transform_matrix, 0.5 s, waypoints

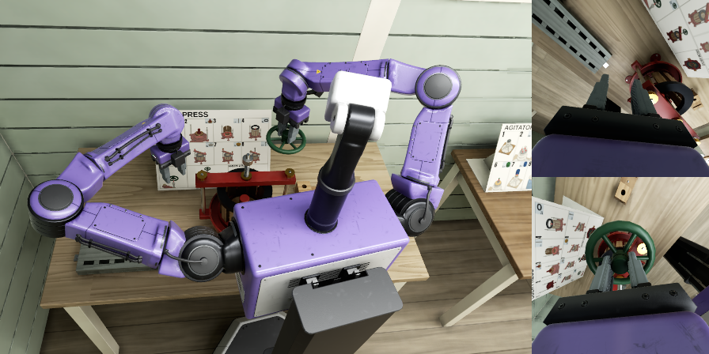R 441 -73 378, 0 -1 -100, -88 -48 0, 29. L 421 270 300, -1 0 -100, 44 -90 0, 41. Base. Camera -317 287 1198, 58 -24 -78, -27 -96 9
right matrix: 0.479 -0.878 0.001 0.441 -0.878 -0.479 -0.008 -0.073 0.008 0.003 -1.000 0.378; gripper: 0.029
left matrix: 0.898 0.440 -0.005 0.421 0.440 -0.898 0.000 0.270 -0.005 -0.002 -1.000 0.300; gripper: 0.041
base: 0.000 0.000 0.000

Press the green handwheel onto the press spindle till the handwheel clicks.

right matrix: 0.480 -0.877 0.003 0.404 -0.877 -0.480 -0.002 0.047 0.003 -0.002 -1.000 0.412; gripper: 0.019
left matrix: 0.898 0.440 -0.005 0.421 0.440 -0.898 -0.001 0.270 -0.005 -0.001 -1.000 0.300
base: 0.000 0.000 0.001
